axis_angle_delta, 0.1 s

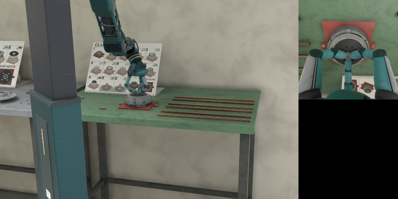R 409 286 913, 0 0 -100, -17 99 0, 14, tips 0 -16 135, 13 8 135, -13 8 135. Base. Camera -596 -1363 1404, 52 81 -26, 83 -55 -3

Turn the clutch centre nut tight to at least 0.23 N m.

position: 0.0 0.0 0.0; rotation: 0.48 -0.02 0.88 0.1; gripper: 1.8; thumb: 0.0 -0.3 0.0; index: 0.2 0.1 0.0; middle: -0.2 0.1 0.0
base: 0.0 0.0 0.0
